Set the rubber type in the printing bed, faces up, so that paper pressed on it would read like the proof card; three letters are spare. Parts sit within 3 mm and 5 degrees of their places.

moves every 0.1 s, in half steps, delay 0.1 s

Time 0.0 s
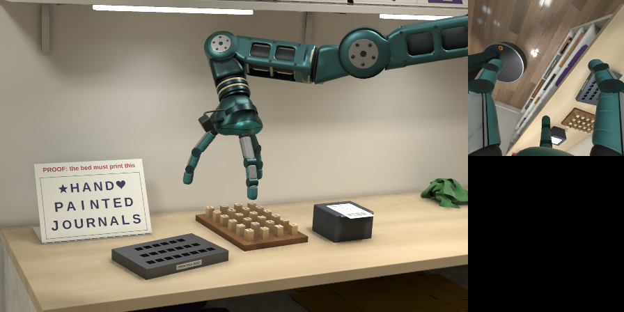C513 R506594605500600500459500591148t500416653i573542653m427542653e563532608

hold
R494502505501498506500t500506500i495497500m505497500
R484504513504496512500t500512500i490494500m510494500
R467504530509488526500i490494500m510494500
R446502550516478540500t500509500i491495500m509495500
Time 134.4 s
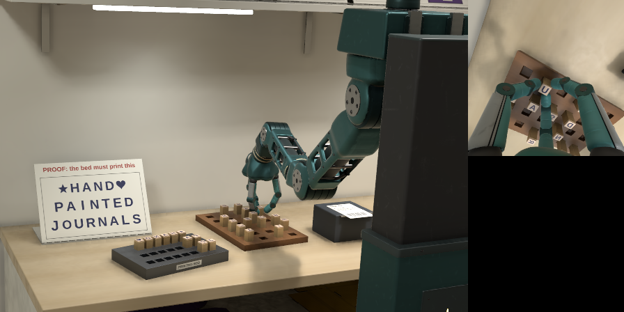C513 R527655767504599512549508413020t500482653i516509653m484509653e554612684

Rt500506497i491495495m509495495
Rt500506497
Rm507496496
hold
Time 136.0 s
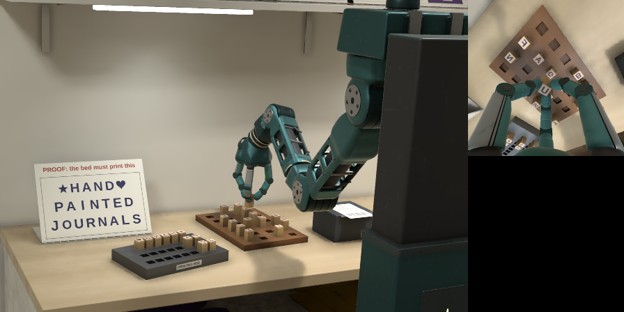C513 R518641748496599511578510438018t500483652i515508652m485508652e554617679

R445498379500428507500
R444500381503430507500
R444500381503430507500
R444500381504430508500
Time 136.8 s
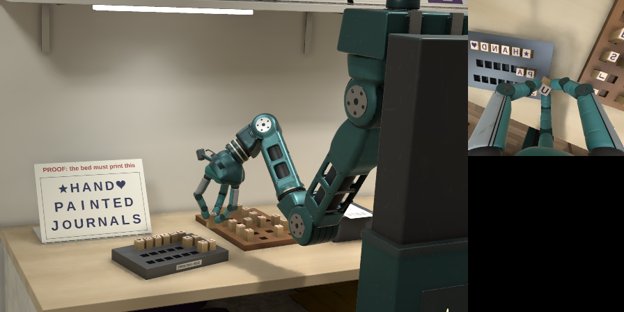C513 R495641697478597507592519536018t500482652i515508652m485508652e552630659

R462502418507454507500
R476506447504470505500
R487512474500484503500
R494512491499494502500
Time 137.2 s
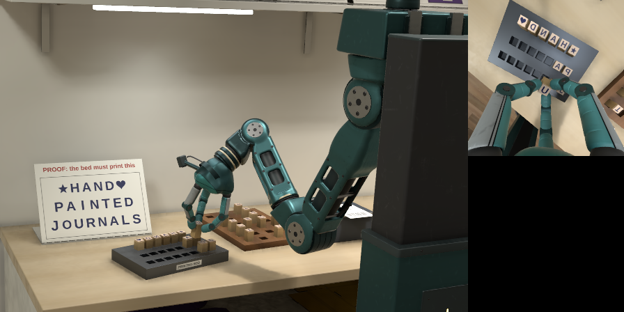C513 R488641683472596505576520561018t500483652i515508652m485508652e550632652

R497508498
R500504500
hold
R500502500
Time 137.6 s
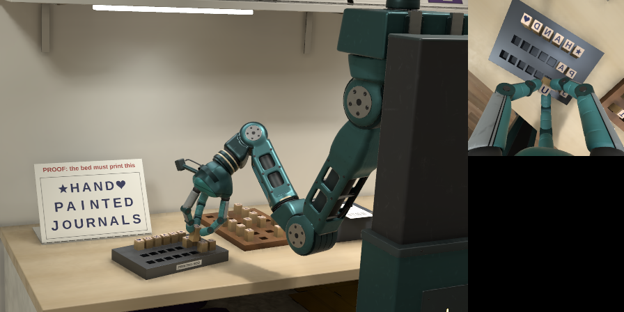C513 R487643682471596504575520563018t500483652i515508652m485508652e550633651

hold
hold
hold
R500506500500498500500
R500514500
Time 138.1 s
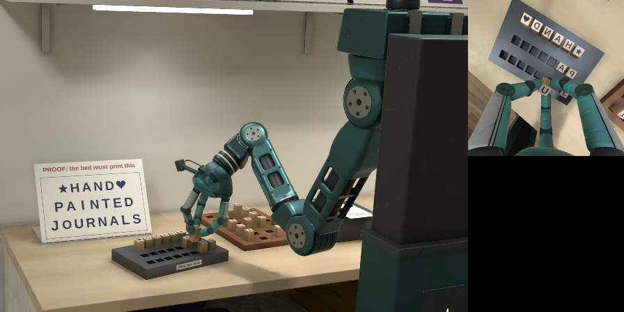C513 R487643682471596504575520563018t500483652i515508652m485508652e550633651

R500522500
R500524500
R500522500
R502518501
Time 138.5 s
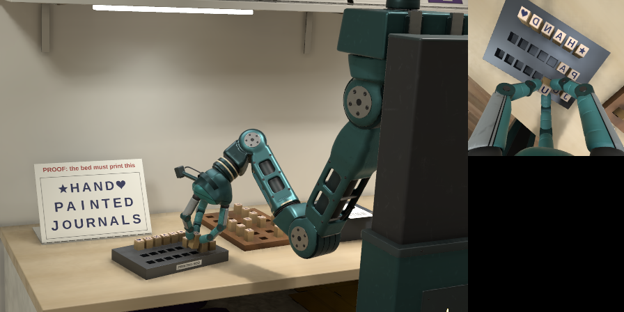C513 R487647682471596503575520563018t500483652i515508652m485508652e551634650

R503512500
R504506501
R506504499
R506504499498500499500
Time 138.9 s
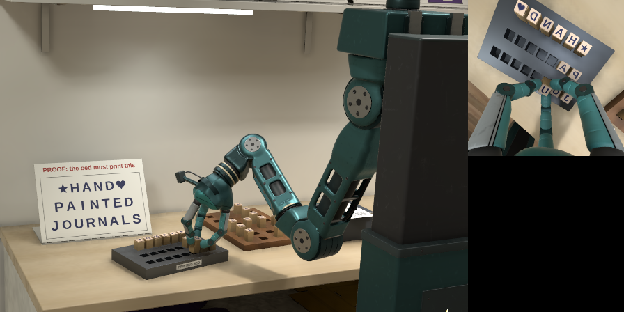C513 R488650682471596503575520563018t500483652i515508652m485508652e553635648

R500506500499500494500
R497508500499500492500
hold
Rt500506497i494496497m506496497
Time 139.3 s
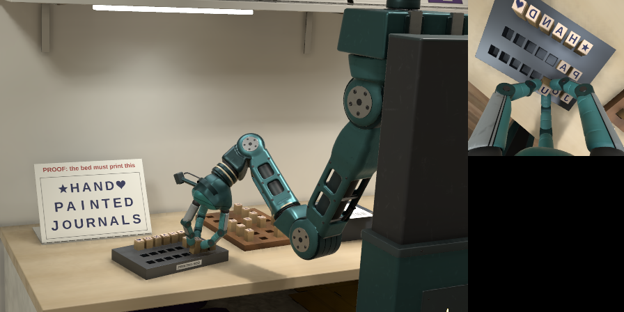C513 R488651682474597503575518563017t500483652i514508651m485509652e552634649

hold
hold
R501500498
R500492500
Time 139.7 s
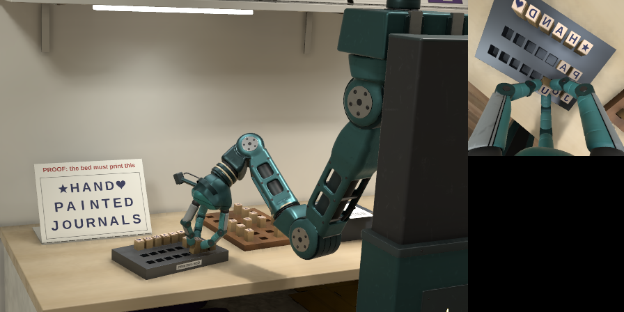C513 R488651682474597503575518563018t500483652i514508651m485509652e552634649

R497490500500500503500
R497490500500500507500t500504498i494496498m505496498
R498494499m505496498
Rt500505498m506496497
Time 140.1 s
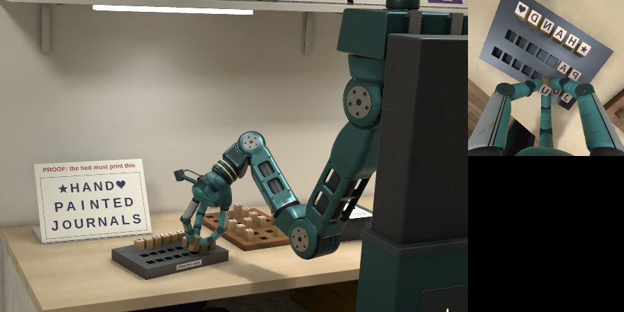C513 R488649682472596503575520563018t500483651i515508652m485509652e552634649

Rm506496497
hold
Ri493496497m506495497
Rm506495497
Ri493496496m507495497
R499500502504500498500m507495497
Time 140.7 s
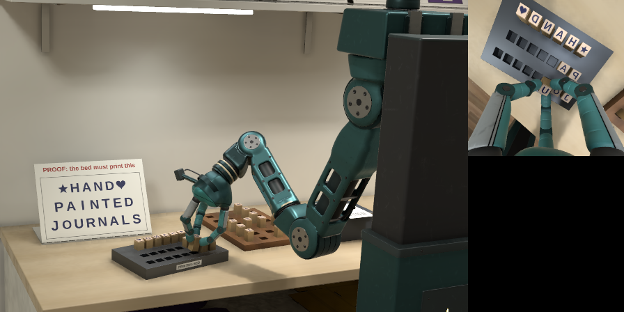C513 R487649682472596503575520563018t500483652i515508652m485509652e552634649

R499500502505502496500
R498500499503502495500
R498502499502500497500
R500504500
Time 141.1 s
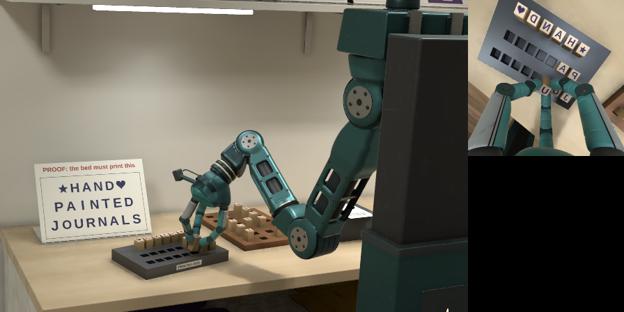C513 R487649682474596505576517563018t500483652i515508652m485509652e551634649

R503504500
R504504501
R506504499
R506504499
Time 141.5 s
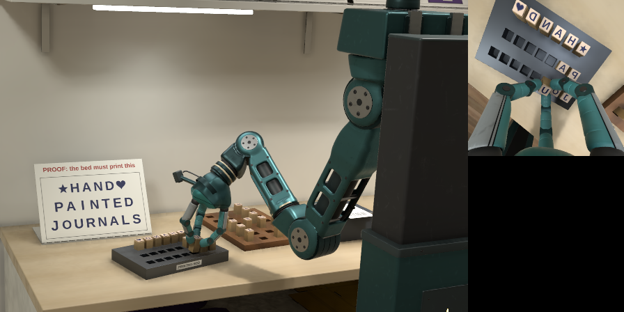C513 R488650682474596506576516563018t500483652i515508652m485509652e551634649

R506504499501500498500
R500506500501500496500
R497508500499500492500
R497506500
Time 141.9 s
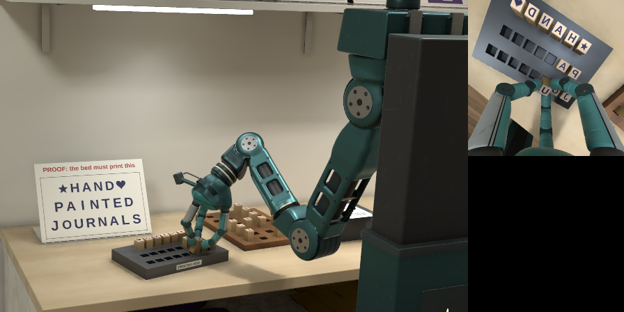C513 R488650682476597506576515563018t500483652i515508652m485508652e552634648

hold
hold
R500496500
R500490500
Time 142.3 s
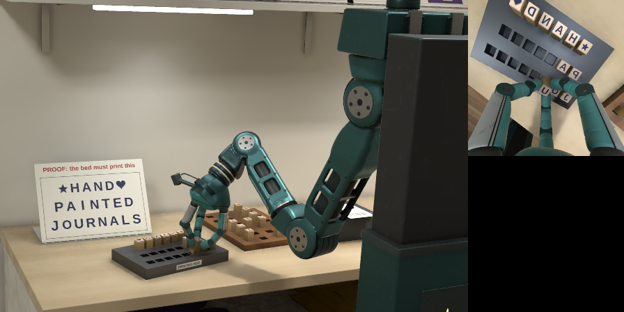C513 R488651682478597506576514563018t500483652i515508651m485508652e550634649

R497488500499500504500t500504498i495497498m506496497
R494490501500500507500
R497494500501500506500
hold
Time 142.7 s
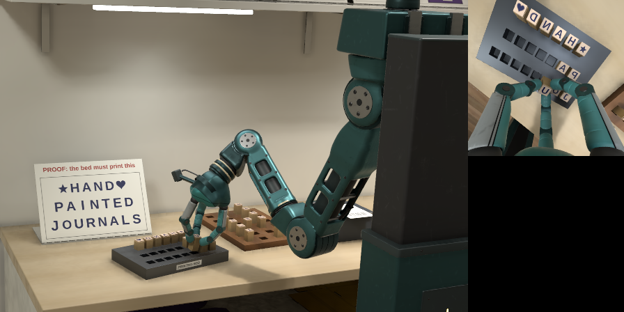C513 R487649682475597505576516563018t500483651i515509652m485508652e550634649

hold
Rt500505498i494496497m506495496
hold
hold
R500500500498500496500
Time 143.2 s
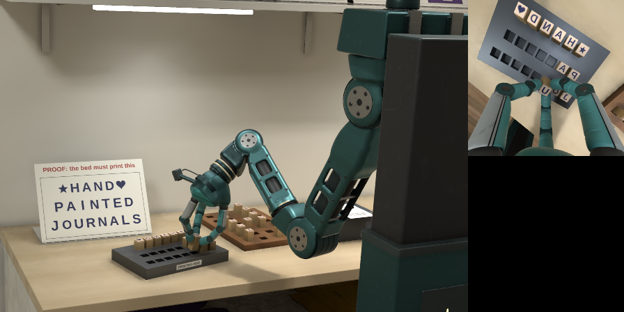C513 R487648682475597506576516563018t500483651i515509652m485508652e551634649

R497500500499502492500
R497500500499500492500
R500502500499500494500
R503504500
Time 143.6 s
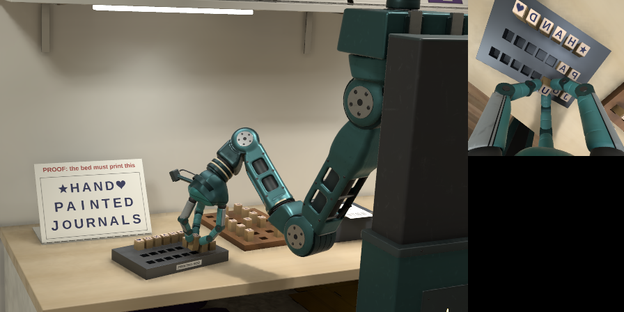C513 R487648682479598505577513563018t500483651i515509652m485508652e549633650

R503506500
R503506500
R506506499
R506506499
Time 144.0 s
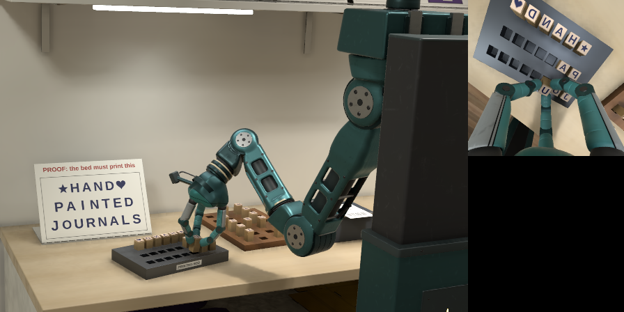C513 R488650682480598505577513563018t500483651i515509652m485508652e549633650

R504504501
R502506501501500496500
R497508500499500492500
hold
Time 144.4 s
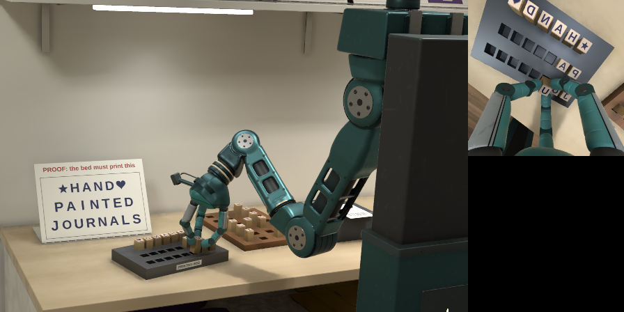C513 R488650682480598505577513563018t500483651i515509652m486508652e549633650

hold
hold
R500498500
R500492500
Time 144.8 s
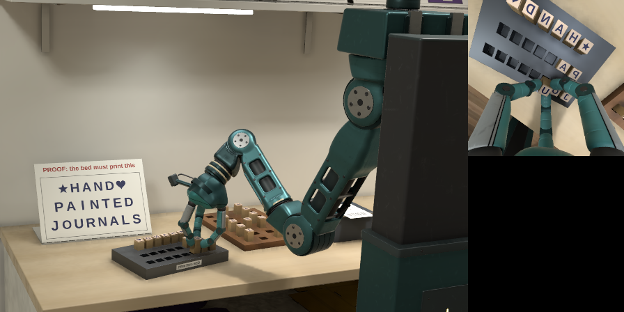C513 R488651682483598504577511563017t500483651i515509652m486508651e548633650

R497488500500500503500
R494488501501500506500
R496494499501500506500
hold
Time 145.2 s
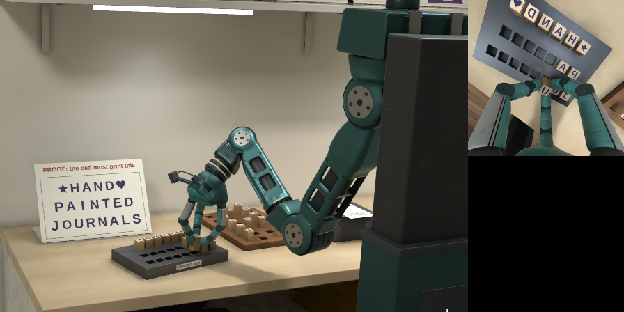C513 R487649682481598504577512563018t500483651i515509652m486508651e548632651

hold
hold
R500500500502498501500
R500500500502498504500
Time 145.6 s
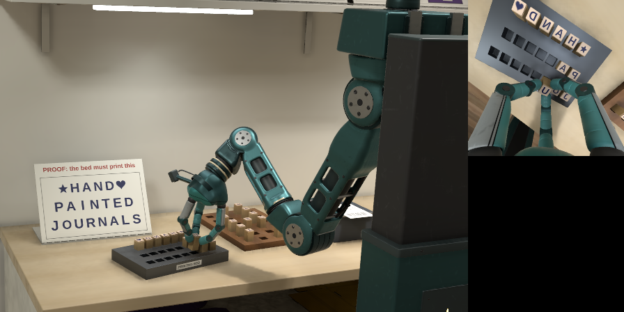C513 R487648682480598505577513563018t500483651i515509652m486508651e548633651

R500502500502498504500
R501504498
R501506498502500501500
R501506498
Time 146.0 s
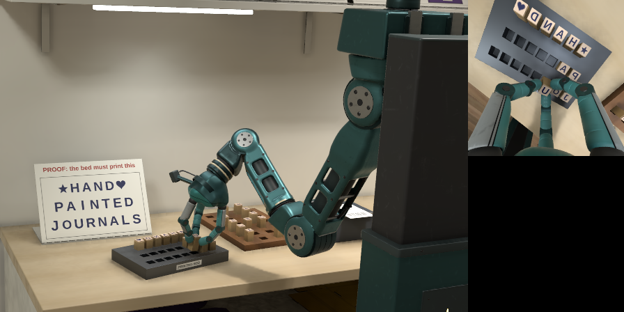C513 R487649682478597506576513564018t500483651i515509652m486508651e549633650

R503506500
R504504501
R506504502
R504504501t500506498i493495497
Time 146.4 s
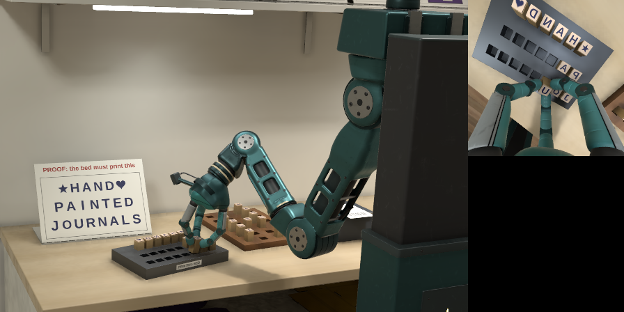C513 R488650682478597506576513564018t500483651i515509652m486508651e550634649

R501506498501500496500
R498506499499500492500
R497506500
hold
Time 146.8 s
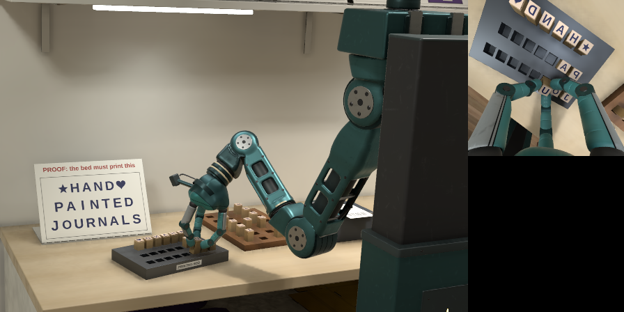C513 R488651682481598506576511564018t500483652i515509652m486508651e550634649

hold
R501502498
R501502498500500497500
R496506499499500492500
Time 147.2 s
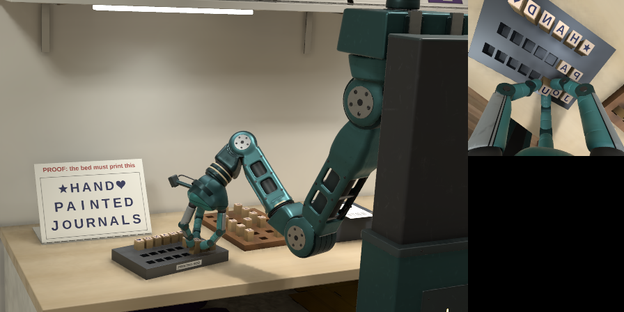C513 R488651682481598506576511564018t500483652i515509652m486508651e549633649

R493510500499500484500
R493512500498500486500
R494510501499500492500t500504498i495496498m505497498
Rt500501499i498499499m502499499
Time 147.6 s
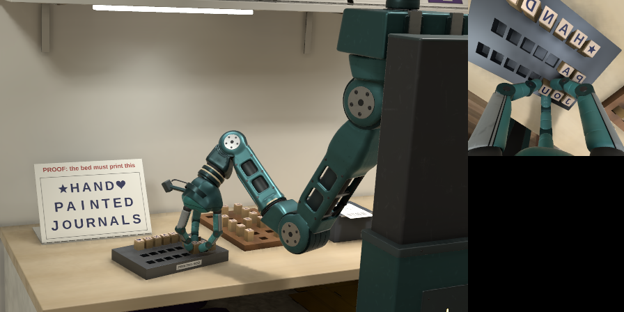C513 R487653682490599504577505564018t500483652i515509652m486508651e546632651

R500502500t500499500i501500500m499500500
Rt500499500i501501500m499501500
Rt500498500i502501500m498501500
Rt500498500i502501500m498501500
Rt500498500
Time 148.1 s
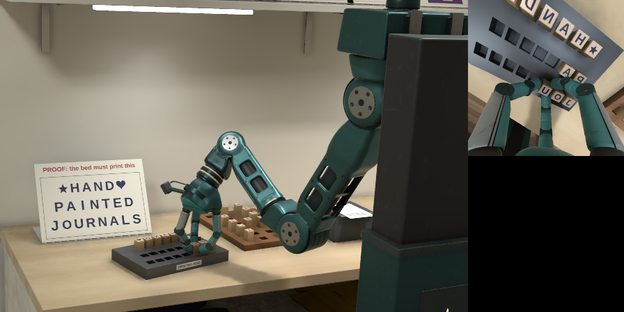C513 R487654682491599505577504564021t500481652i517510652m484509652e546632651

hold
Ri501501500
hold
hold
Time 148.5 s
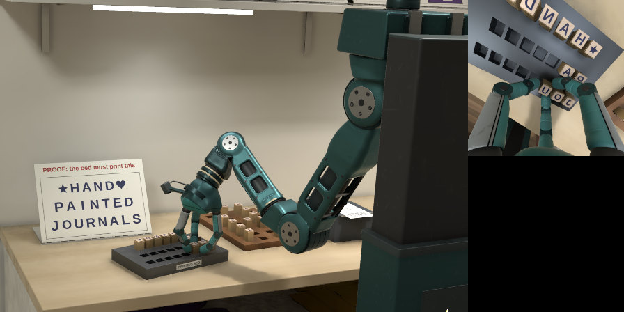C513 R487654682491599505577504564024t500479652i518510652m483510652e546632651

R500494500
R500484500
R500470500t500499500m499501500
R495458504500498503500
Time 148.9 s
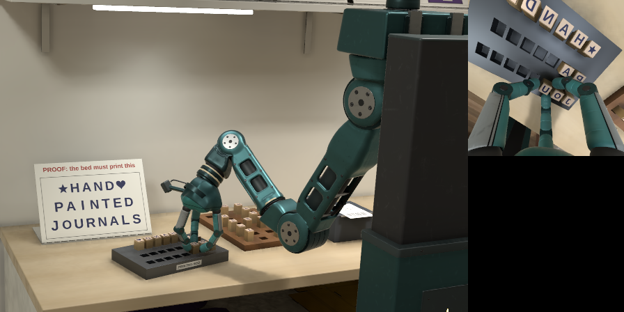C513 R487653682491599505577504564025t500479652i518511652m483510652e545631651

R474456526507482515500i501501500
R450460551515466530500m499501501
R434462573526456540500
R427460588537452541500t500501501i499499501m500500501
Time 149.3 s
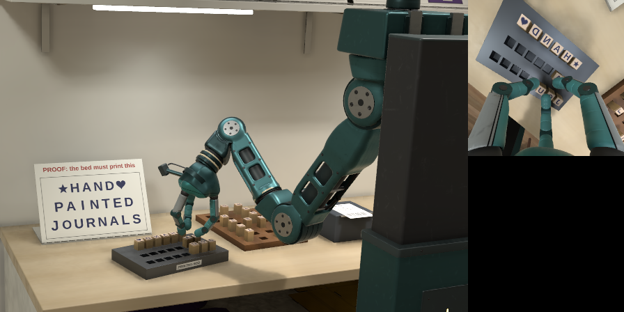C513 R483645685483598507571507570027t500478652i519511652m482511652e542628656

R433464600555450533500t500502500i496498499m504498499
R448472605570450522500t500501500i499499500m501499500
R470482609580450507500
R490488605587452495500
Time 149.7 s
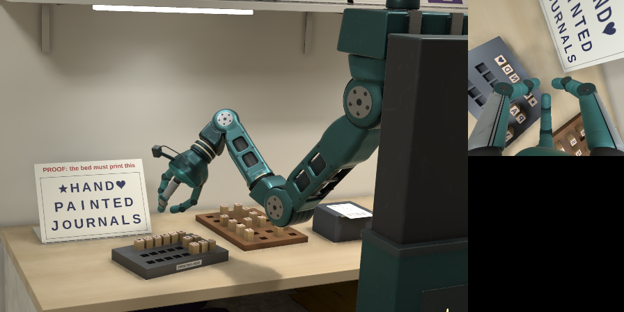C513 R468637705453585525540495591024t500479652i517510652m483510652e538621665

R508492596587454480500
R523494586583454468500
R534494577579452457500
R544498567573452448500
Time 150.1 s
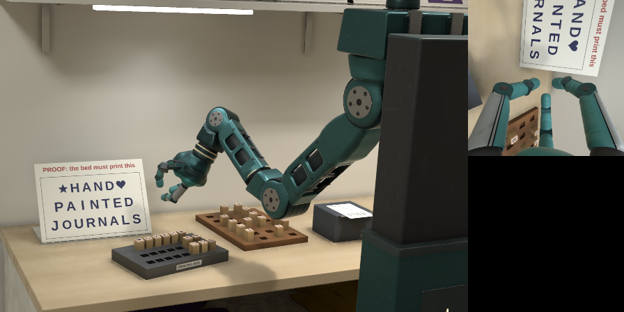C513 R467633730443562554499434575025t500479652i518510652m482510652e536618668

R553500557564452440500
R562502548557452432500
R571506535545452424500
R580508524536454418500
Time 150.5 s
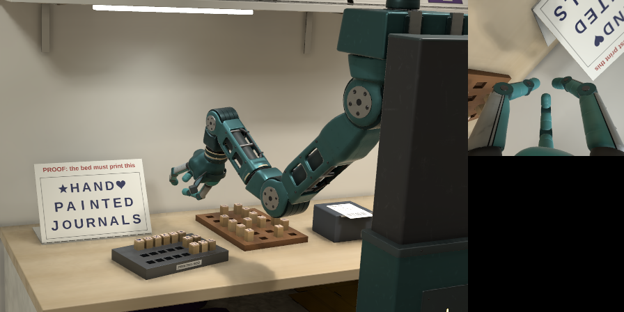C513 R477633743445557561448420528025t500479652i518510652m482510652e536618668

R590508511523454414500
R596508499511456410500
R603508482499454411500
R606508467488450416500
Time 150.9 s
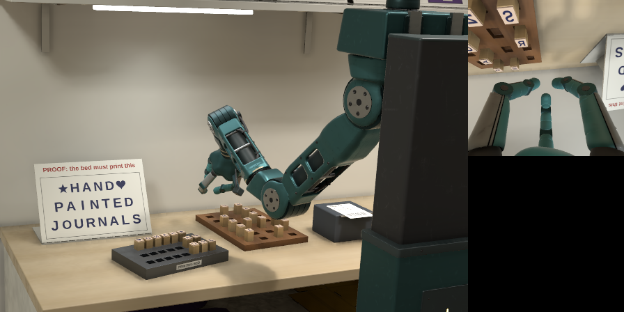C513 R495635745464575556407464490025t500479652i518510652m482510652e536619667

R605514447477444425500
R599522432464436436500
R588526430458426451500
R580526438457420467500
